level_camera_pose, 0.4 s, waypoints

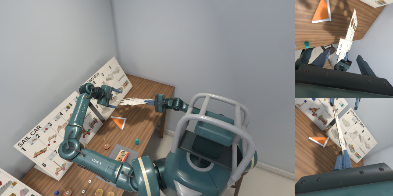R -4 791 771, -89 27 36, -3 -82 57, 1. L -176 717 719, 61 70 37, 22 -60 77, 84. Base. Camera 1730, 0 70 72, 100 0 0
R499698443411527536497418557001 L456679430561570537522440577084 B500500500

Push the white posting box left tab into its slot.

R499698443411527536498418557000 L462689430566553554507425566030
